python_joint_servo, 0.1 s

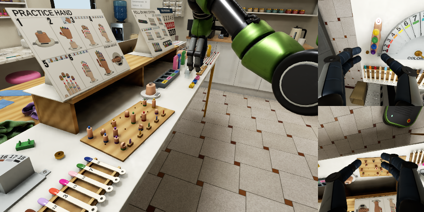R joints 13 7 117 -34 -99 -134, 482 -370 273, -1 0 -100, -31 95 0, 45, tips 0 -31 146, 12 31 147, -12 31 147. L joints 32 28 70 30 -105 79, 562 479 164, -4 15 -99, 26 -95 -16, 45, tips 0 32 146, 12 -30 146, -12 -30 146. Torso joints 814. Base. Camera 140 154 433, 62 -64 -46, -70 -71 4
right.servo_j([0.222, 0.120, 2.038, -0.594, -1.727, -2.335])
right.gripper.move(0.045)
right.move_thumb(0.000, -0.031, 0.146)
right.move_index(0.012, 0.031, 0.147)
right.move_middle(-0.012, 0.031, 0.147)
left.servo_j([0.550, 0.482, 1.220, 0.532, -1.828, 1.387])
left.gripper.move(0.045)
left.move_thumb(0.000, 0.032, 0.146)
left.move_index(0.012, -0.030, 0.146)
left.move_middle(-0.012, -0.030, 0.146)
torso.move(0.814)
base.move(0.000, 0.000, 0.000)

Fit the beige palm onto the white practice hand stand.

right.servo_j([0.226, 0.120, 2.038, -0.591, -1.725, -2.338])
right.move_index(0.012, 0.030, 0.147)
right.move_middle(-0.012, 0.030, 0.147)
left.servo_j([0.549, 0.478, 1.228, 0.532, -1.830, 1.390])
left.gripper.move(0.046)
left.move_thumb(0.000, 0.032, 0.145)
left.move_index(0.012, -0.031, 0.146)
left.move_middle(-0.012, -0.031, 0.146)
base.move(-0.001, 0.015, -0.026)
